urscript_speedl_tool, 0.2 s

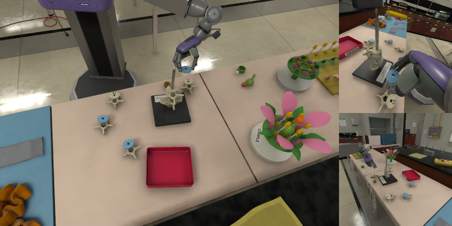R 105 615 600, 7 91 -40, -99 0 -16, 41, tips 15 16 122, 24 72 123, 6 72 123, -8 28 65, -17 31 57. Base. Camera 1551, 5 86 51, 100 -6 0

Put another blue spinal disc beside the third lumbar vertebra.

speedl(in_tool([-0.144, -0.081, 0.157, -0.03, 0.03, 0.00]), a=5)
rq_move(181)
set_thumb([0.000, 0.000, 0.000])
set_index([0.000, 0.000, 0.000])
set_middle([0.000, 0.000, 0.000])
set_ring([0.000, 0.000, 0.000])
set_little([0.000, 0.000, 0.000])
set_base([0.000, 0.000, 0.00])
